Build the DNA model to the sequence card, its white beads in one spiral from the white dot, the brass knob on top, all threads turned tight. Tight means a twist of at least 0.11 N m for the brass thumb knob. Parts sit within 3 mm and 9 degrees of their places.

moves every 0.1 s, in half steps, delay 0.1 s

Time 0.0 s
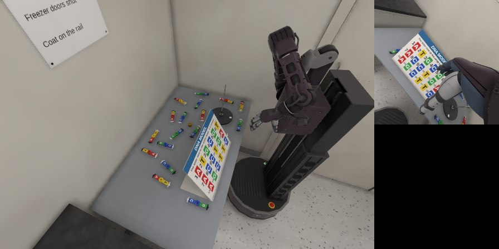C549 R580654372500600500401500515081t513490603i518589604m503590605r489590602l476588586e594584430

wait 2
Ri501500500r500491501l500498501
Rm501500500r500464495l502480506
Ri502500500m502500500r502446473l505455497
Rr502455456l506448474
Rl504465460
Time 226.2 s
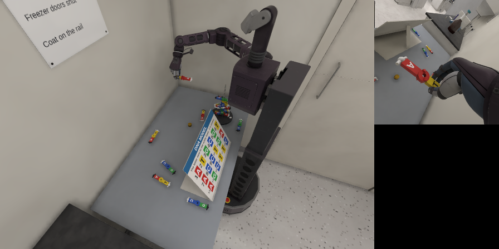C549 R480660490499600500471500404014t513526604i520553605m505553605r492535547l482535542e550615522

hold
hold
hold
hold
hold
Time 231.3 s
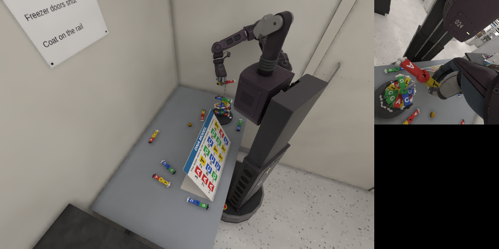C549 R548667479500600500522500402014t512526604i519552605m505553605r492536547l482535542e602604510

hold
hold
R499502497500502500500
R499506497
R501510498500502500500
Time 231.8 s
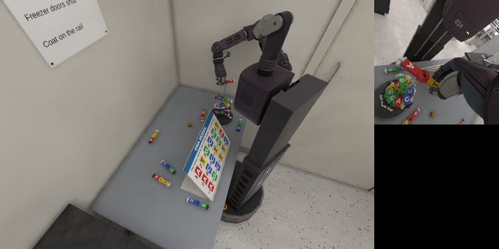C549 R548668479500600500521500402014t512526604i519552605m505553605r492536547l482535542e602604510

R501510498
R499512497
R499516497
R499518497
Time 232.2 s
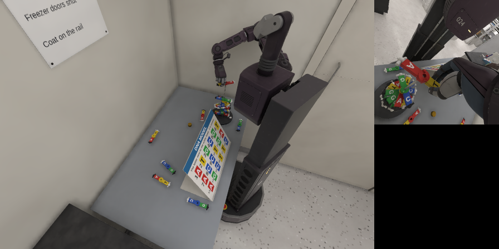C549 R548670479500600500521500402014t512526604i519552605m505553605r492536547l482535542e601606511

R499518497
R499518497
R499520497
hold
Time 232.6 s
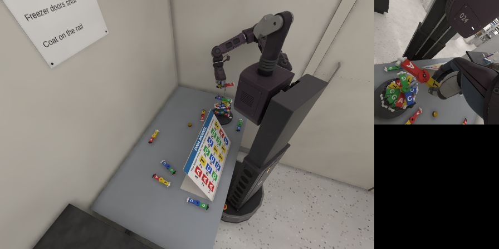C549 R548674479500600500521500402014t512526604i519552605m505553605r492536547l482535542e601607511

R499504497
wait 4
R500500496
hold
hold
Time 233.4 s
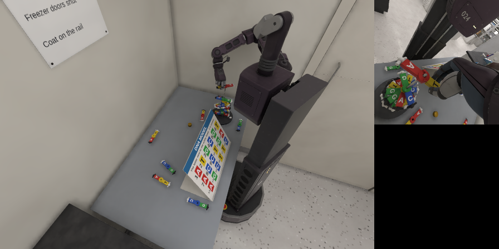C549 R548675479500600500521500402014t512526604i519552605m505553605r492536547l482535542e601608511

hold
R498514499e497504501
R498532499e490510501
R498552499e485524502
R498564499e486532503
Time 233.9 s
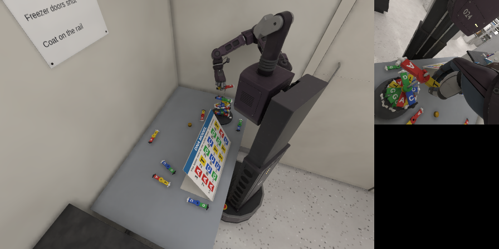C549 R548678479500600500521500402014t512526604i519552605m505553605r492536547l482535542e600609511

R498572499
R501570498
R499558497
R499544497
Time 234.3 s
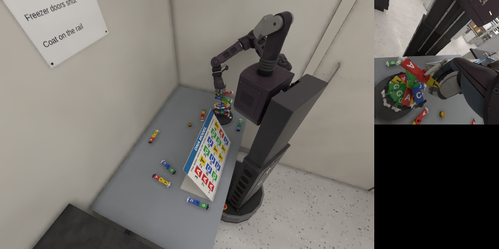C549 R548692479500600500521500402014t512526604i519552605m505553605r492536547l482535542e597617512

R499530497
R501520498t502518494
R499510497
hold
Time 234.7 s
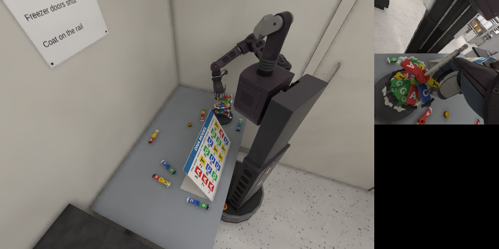C549 R548699479500600500521500402014t512526604i519552605m505553605r492536547l482535542e596622512

hold
hold
Rt501510497i500495498m500495498
Rt499500500i500500501m500499500
Rt500498500i500502500m500502500
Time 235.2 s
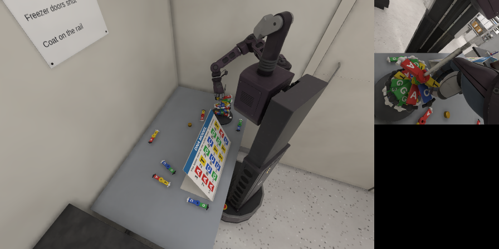C549 R548699479500600500521500402015t512526605i519552605m505553605r492536547l482535542e595622512

Rt500496500i499504500m500504500
Rt500493499i500508499m500508499r500500501l500500501
Rr500499504l501498504
Rt501496500i501504500m500504500r500499503l500499503
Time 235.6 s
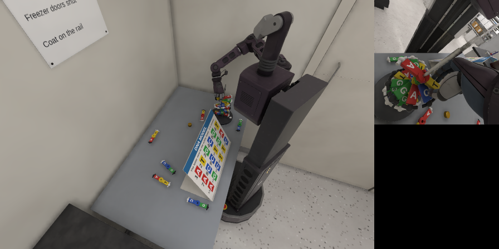C549 R548699479500600500521500402028t512519604i519560605m505560605r492536548l482535544e596622512

Rr500498505l501498505
R499486497r500500503e498486499
R498462499l500499503e503470499
R481440493r500500502
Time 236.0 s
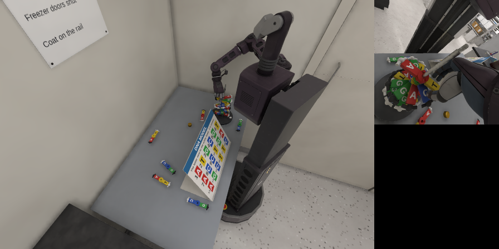C549 R548698479500600500521500402031t513517604i520561605m505561605r492535553l482533548e595621512

R453428485l500500501
R435432483l500500501
R435448483r500500501
R453468488
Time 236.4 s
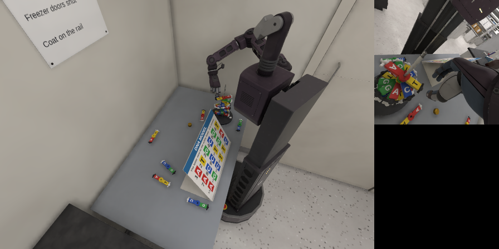C549 R539685477500600500521500402031t513518604i520561605m505561605r492534554l482532549e591614511

R476484493r500499501
hold
hold
hold
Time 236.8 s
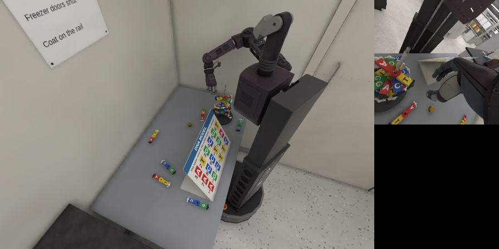C549 R535682476500600500521500402031t513518604i520561605m505561605r492533555l482532550e586613509

B500500501
B500500508
B500500521
R499500497 B501500535
B501500548
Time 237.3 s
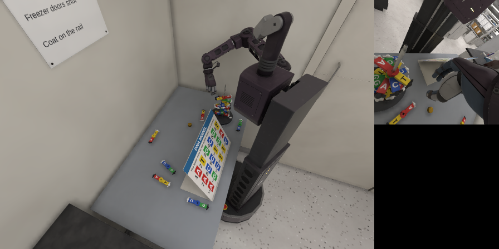C549 R533682475500600500524500403031t513518604i520561605m505561605r492533555l482532550e583613510

B501500559
B501500568
B501500572
B501500573
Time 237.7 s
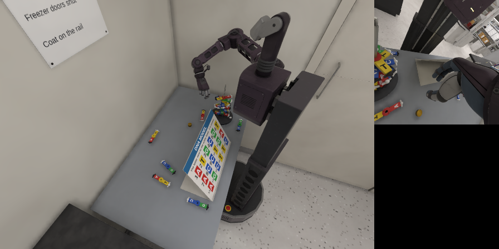C549 R520682466500600500540500408031t513518604i520561605m505561605r492533555l482532550e564613508

B501500572
B501500565
B501500558
B501500546
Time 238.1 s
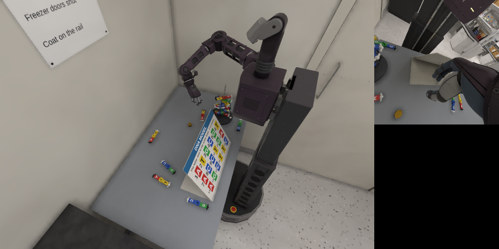C549 R506682451500600500558500419031t513518604i520561605m505561605r492533555l482532550e540613502

B501500534
B500500519
hold
hold
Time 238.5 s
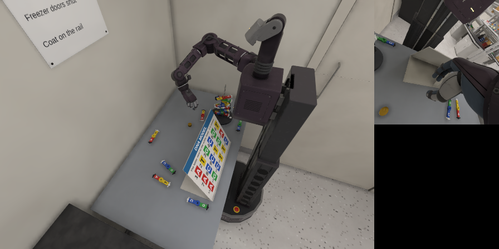C549 R500682442500600500567500426031t513518604i520561605m505561605r492533555l482532550e529613497

hold
hold
hold
R508516511500492500500
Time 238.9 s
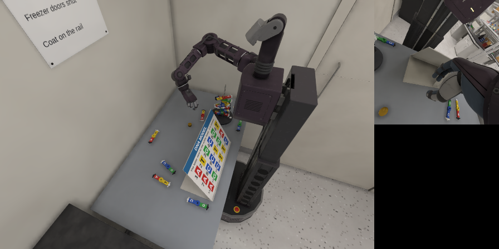C549 R501682442500600500567500425031t513518604i520561605m505561605r492533555l482532550e529613497

R517534527500484500500
R528554546500476500500
R533568557500468500500e512534514
R536576562502464499500e515534515
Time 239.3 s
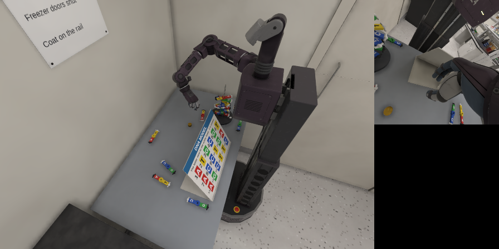C549 R503688448500600500574500432031t513518604i520561605m505561605r492533555l482532550e531617499

R536576562503464501500
R537576564501464502500
R537578564500464500500e515534510
R536578562502466499500e509534504
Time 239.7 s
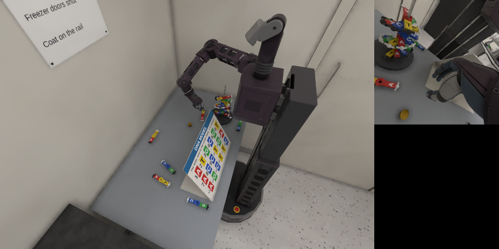C549 R511703461500600500588500452031t513518604i520561605m505561605r492533555l482532550e534625501

R533580557503468501500e508538502
R531584552501470502500e506544499
R527588545501474502500
R514578526502484499500
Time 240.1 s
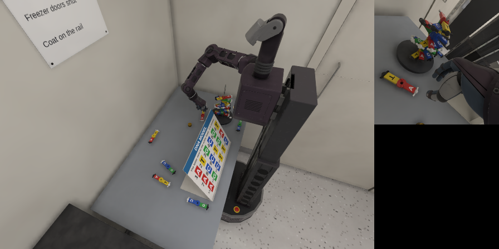C549 R517720473500600500596500473031t513518604i520561605m505561605r492533555l482532550e535633502

R508564510
R502536499
R501512497501500502500
hold
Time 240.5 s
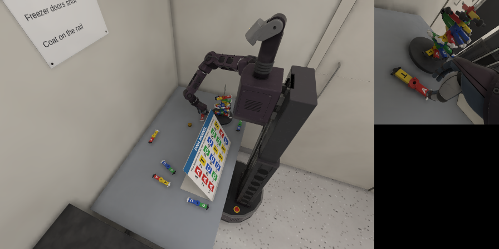C549 R519733477501600500598499480031t513518604i520561605m505561605r492533555l482532550e535642499

R501498497
hold
R501512497
R501532497
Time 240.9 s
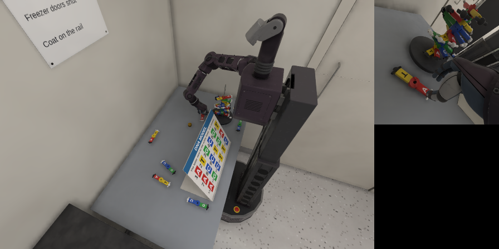C549 R519733477500600500598500480031t513518604i520561605m505561605r492533555l482532550e535642499

R501548497
R499550498e493534479
R499540498e492526481
R501528497
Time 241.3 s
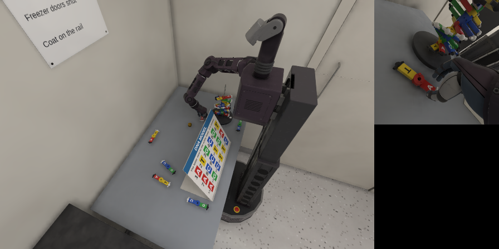C549 R519741477500600500598500480031t513518604i520561605m505561605r492533555l482532550e534648496

R501516497
R501508497
hold
hold
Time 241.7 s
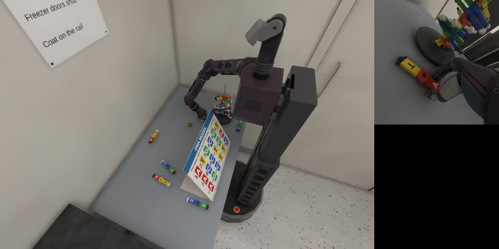C549 R519745477500600500598500481031t513518604i520561605m505561605r492533555l482532550e533651494

hold
Rt500505500i500495500m500495500
hold
Rt500505500i500495500m500495500
Rt500505500i500495500m500495500
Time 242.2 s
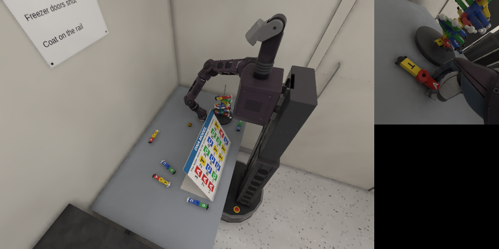C549 R519745477500600500598500480024t513520605i520557605m505557605r492533555l482532550e533651494

Ri500495500m500495500
Rt500504500i500495500m500495500
Rt500501500i500498500m500499500
Rt500508498i500497499m500497498r500500499
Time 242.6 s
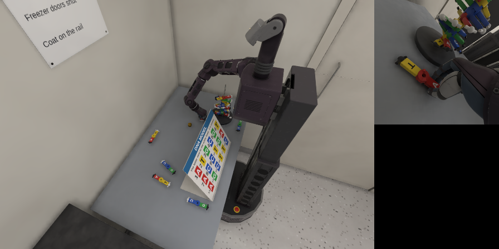C549 R519745477500600500598500480017t513523605i520553606m505553606r492533555l482532550e533651494

Rt501516495i499494498m500494497r500500498l501501498
Rt502521493i499491497m500491496r500500497
Rt502519493
R501496497t502519493i498490496m499490496r500500498l500500498
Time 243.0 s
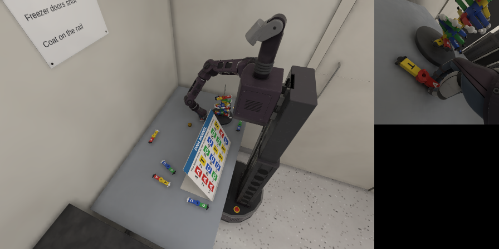C549 R519745477500600500598500480014t513525604i520552605m505552605r492533554l482533548e533651494

R501484497r500500498
R500462500r500500498l500500498
R496432497500506500500
R492406493500514500500i499490497r500500498l500501498e512432534
